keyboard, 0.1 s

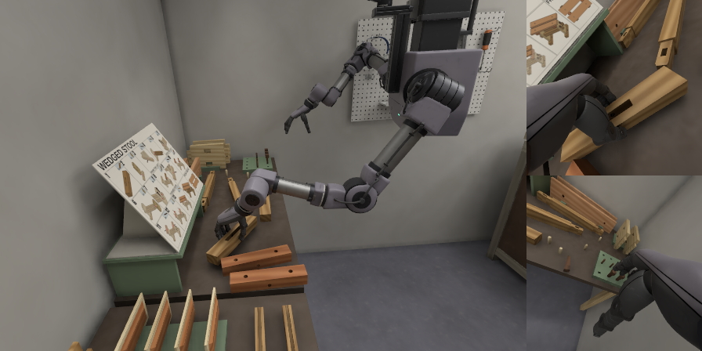R 162 388 1437, 0 100 0, -98 0 20, 96, tips 15 -12 123, 26 105 124, 5 106 125, -16 106 122, -40 102 103. L -132 577 805, -1 100 0, 88 1 -48, 38, tips 15 -19 124, 23 -71 126, 5 -72 126, -13 -72 122, -33 -72 109. Base. Camera 1416, -2 40 91, 100 5 0

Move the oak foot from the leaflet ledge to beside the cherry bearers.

L> d4 r12 w4 x15
